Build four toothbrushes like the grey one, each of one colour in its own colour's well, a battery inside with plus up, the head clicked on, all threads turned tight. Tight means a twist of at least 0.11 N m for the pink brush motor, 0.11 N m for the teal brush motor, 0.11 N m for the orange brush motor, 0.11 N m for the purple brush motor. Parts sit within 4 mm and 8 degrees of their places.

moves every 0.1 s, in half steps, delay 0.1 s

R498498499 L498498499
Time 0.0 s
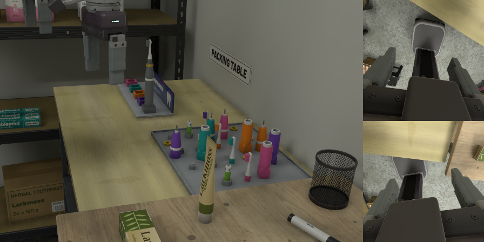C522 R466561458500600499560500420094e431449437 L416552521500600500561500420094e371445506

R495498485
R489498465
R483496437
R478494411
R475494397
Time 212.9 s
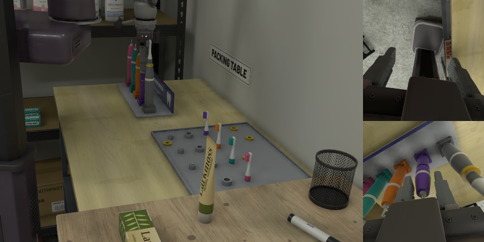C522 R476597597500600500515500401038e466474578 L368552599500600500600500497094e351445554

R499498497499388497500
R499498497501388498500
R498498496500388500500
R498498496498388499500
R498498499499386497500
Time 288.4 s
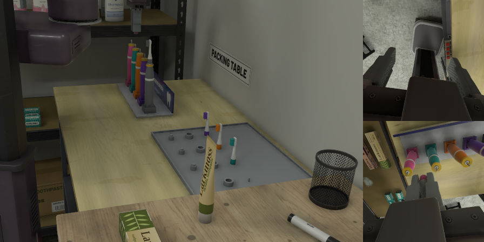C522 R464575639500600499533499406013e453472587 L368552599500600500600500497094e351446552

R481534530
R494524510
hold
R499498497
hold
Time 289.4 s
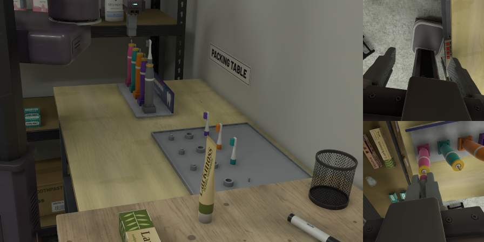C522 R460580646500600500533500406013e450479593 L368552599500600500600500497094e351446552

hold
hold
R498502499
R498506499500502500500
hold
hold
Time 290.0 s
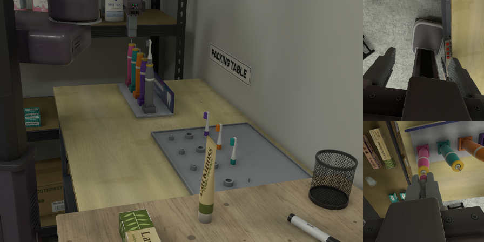C522 R460581646500600500533500406013e451480593 L368552599500600500600500497094e351446552

hold
hold
hold
R498498496
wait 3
R501502498
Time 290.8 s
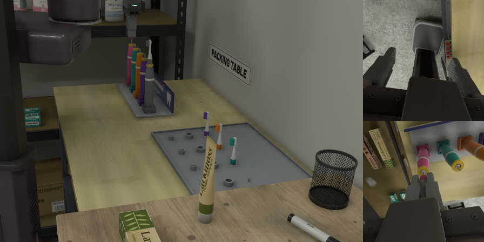C522 R460581645500600500532500405013e450480593 L368552599500600500600500497094e351446552

R501506498
R500512500
R498514499
R499508497
hold
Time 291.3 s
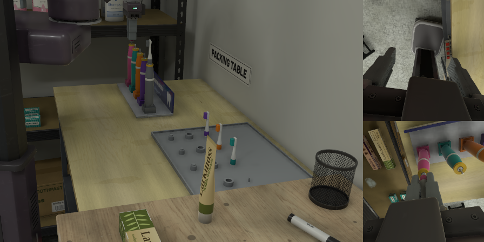C522 R460584646500600500532500405013e451482594 L368552599500600500600500497094e351446552

hold
hold
R499508497
R499514497
R499518497
R499520497
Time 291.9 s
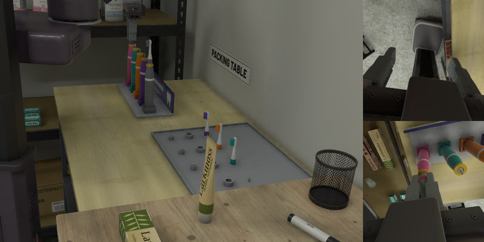C522 R460584646500600500532500405013e451482594 L368552599500600500600500497094e351446552

R499524494
R499526494
R500524496
hold
hold
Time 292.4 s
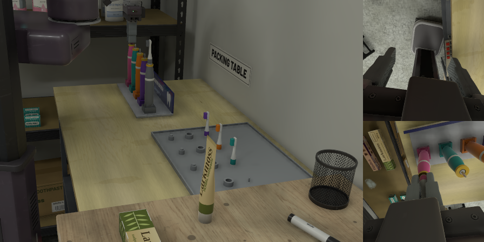C522 R460586646500600501532500405013e451484595 L368552598500600500600500497094e351446553

R500510496
R500500496498500499514
R499498497
hold
hold
R494496494
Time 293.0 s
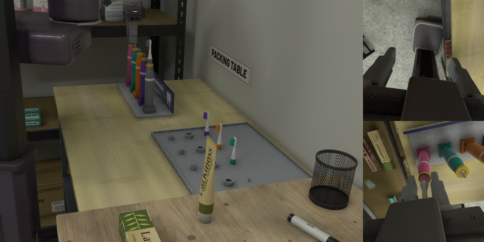C522 R460586646501600500532500405027e451483595 L368552599500600500600500497094e351447552

R480494490
R462492485
R451490481
R450490471
R463494446
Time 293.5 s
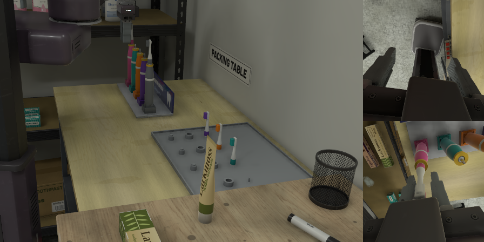C522 R454585643501600500532500405027e447480593 L368552599500600500600500497094e351446552

R479502421
R491506402
R497508392
R501510387
R505512387
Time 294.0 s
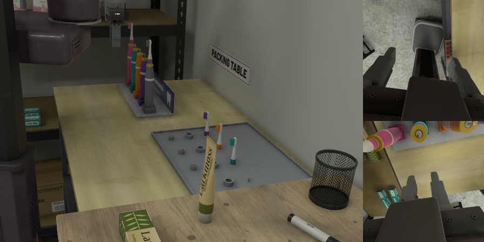C522 R448586622501600501532500405027e444470584 L368552599500600500600500497094e351446552

R516512389
R525510390498498499500
R534510394
R544512397
R556512400
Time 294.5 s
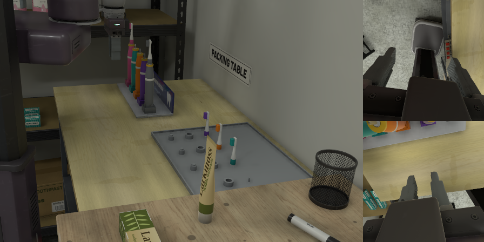C522 R452589596500600501533500406027e449465575 L368552599500600500600500497094e351446553

R564512406e571502474 Le500502500
R570510412e581504469
R577508416498498499500e589508457 Le502500501
R584508420
R582512419
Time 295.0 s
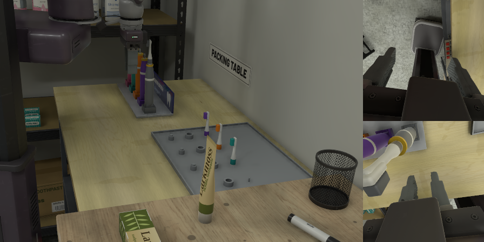C522 R468592571499600500533501406027e468466566 L368552599500600500600500497094e351446553

R579512420
R579510420
R581510421
R581510421
R581510421498498499500
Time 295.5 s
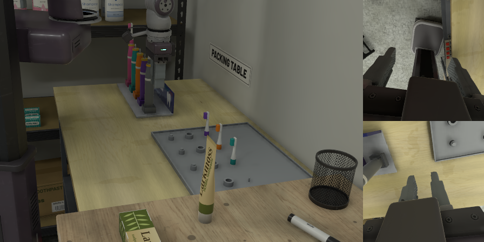C522 R491596548499600501534501406027e488469546 L368552599500600500600500497094e351446553

R583510422
R585508421
R586506420
R585508419
R580510418
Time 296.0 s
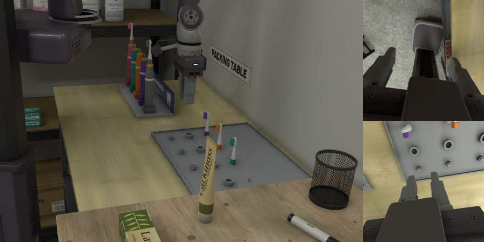C522 R512599528499600501535501406027e498474527 L368552599500600500600500497094e351446553

R579510420
R579510420
R581512421
R576516425498498499500
R557522444
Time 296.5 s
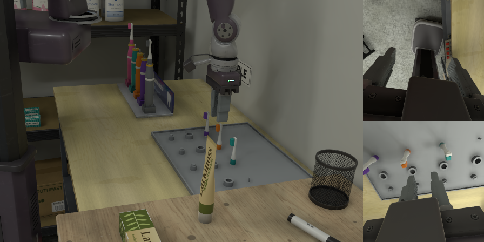C522 R532602509499600501535501406027e504483513 L368552599500600500600500497094e351446553

R534522465
R515514484498500496500
hold
hold
hold
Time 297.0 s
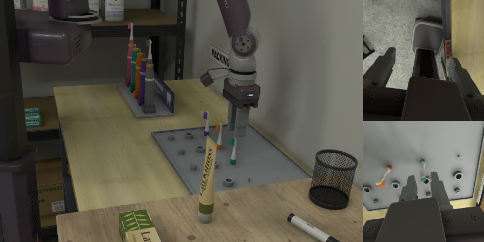C522 R542607499500600500536500407027e507490508 L368552599500600500600500497094e351446553

hold
hold
hold
R501498503
hold
hold
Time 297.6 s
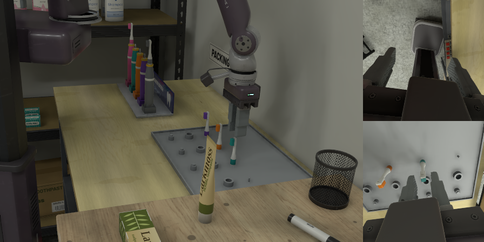C522 R543607499500600500536500407027e507490508 L368552599500600500600500497094e351446553

hold
R496514500
R494532501
R494552501
R497564501
R497564501
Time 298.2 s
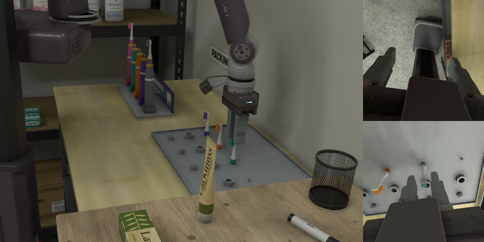C522 R542613499500600500536500407027e509496508 L368552599500600500600500497094e351446553

R497558501
R497540501
R497524501
hold
R497500501
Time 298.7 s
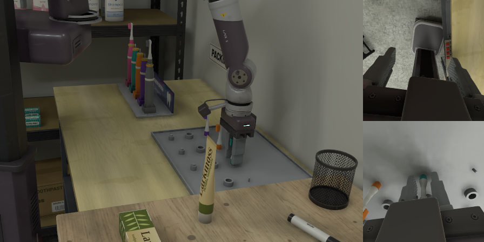C522 R542627499500600500536500407027e512508507 L368552599500600500600500497094e351446553

R497498501
R497498501500500500473
hold
hold
hold
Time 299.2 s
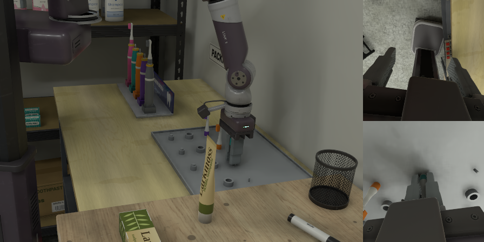C522 R542627499500600500536500407013e512508507 L368552599500600500600500497094e351446553

R497494501
R499478502
R500458500
R496432502
R491412506
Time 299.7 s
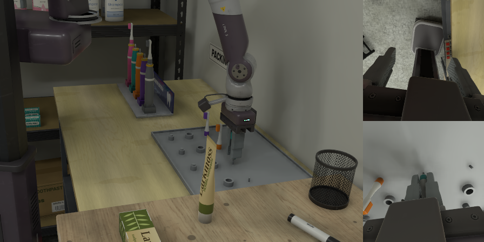C522 R542621499500600500536500407013e511504507 L368552599500600500600500497094e351446553

R481402519
R469404535
R452420553
R439440566501502503500
R431460575
